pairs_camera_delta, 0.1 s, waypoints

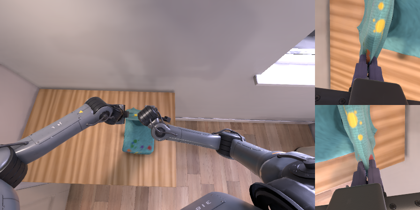R -37 56 798, 1 5 100, 3 -100 5, 8. L -189 51 800, 1 6 100, -3 100 -6, 7. Base. Camera 957, 0 -36 -93

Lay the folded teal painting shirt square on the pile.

R: position x=+0 y=+16 z=+5 rotation rx=+2.0 ry=+0.0 rz=+0.0 grip=-3 | L: position x=+0 y=+16 z=+5 rotation rx=-1.7 ry=-0.2 rz=+0.2 grip=-2 | base forward=+0 left=-1 turn_left=+0.0
